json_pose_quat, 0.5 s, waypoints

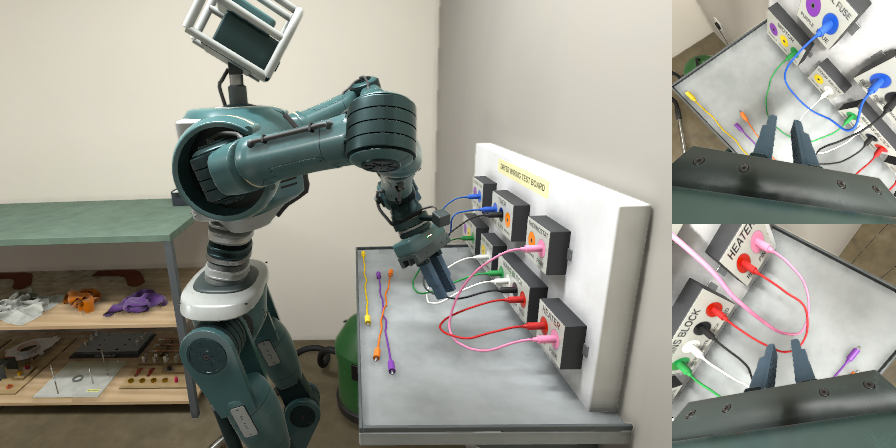R 433 -182 135, 42 -23 -88, -66 -74 -12, 21. L 409 114 248, 44 25 -86, 57 -82 5, 21. Base. Camera 263 -964 507, -4 96 -29, 100 3 -4
{"right": {"position": [0.433, -0.182, 0.135], "rotation": [0.033, 0.901, -0.358, 0.244], "gripper": 0.021}, "left": {"position": [0.409, 0.114, 0.248], "rotation": [0.056, -0.919, -0.292, -0.259], "gripper": 0.021}, "base": [0.000, 0.000, 0.000]}

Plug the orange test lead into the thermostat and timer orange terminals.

{"right": {"position": [0.349, -0.195, 0.106], "rotation": [0.144, 0.763, -0.596, 0.206], "gripper": 0.025}, "left": {"position": [0.364, 0.174, 0.144], "rotation": [0.130, -0.818, -0.510, -0.233], "gripper": 0.024}}
